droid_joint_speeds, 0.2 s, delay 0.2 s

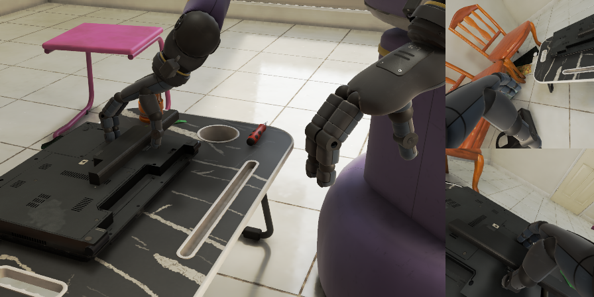R joints 47 36 -71 86 -7 -63 124, 562 -252 310, 16 19 -97, 70 -71 -3, 67, tips 16 0 105, 26 83 106, 7 83 106. L joints 18 41 -44 133 -9 -76 59, 441 191 456, 0 0 -100, -100 0 0, 83, tips 17 11 104, 26 -92 107, 7 -92 107. Torso joints 34. Camera 749 557 693, -35 -82 -44, -92 40 0

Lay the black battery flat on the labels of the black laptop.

[0.11, 0.32, -0.05, 0.74, 0.21, -0.47, -0.05, 0.24, 0.000, 0.000, 0.000, 0.000, 0.000, 0.000, 0.000, -0.028, 0.000, 0.00, 0.00, 0.00, -0.01, 0.00, 0.01, 0.00, 0.00, 0.000, 0.000, 0.000, 0.000, 0.000, 0.000, 0.000, 0.000, 0.000, 0.002]
